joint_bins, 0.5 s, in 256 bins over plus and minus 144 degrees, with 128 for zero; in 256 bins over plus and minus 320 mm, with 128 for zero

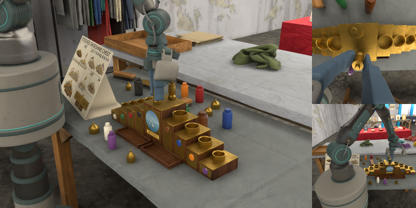R joints 41 42 106 0 32 146, 434 -354 903, 0 0 -100, -13 -99 0, 25. Torso joints 252. Base. Camera -52 -1373 1340, 39 84 -38, 90 -43 -3

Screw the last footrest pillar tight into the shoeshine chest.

128 128 128 128 128 140 0 128 128 128 128
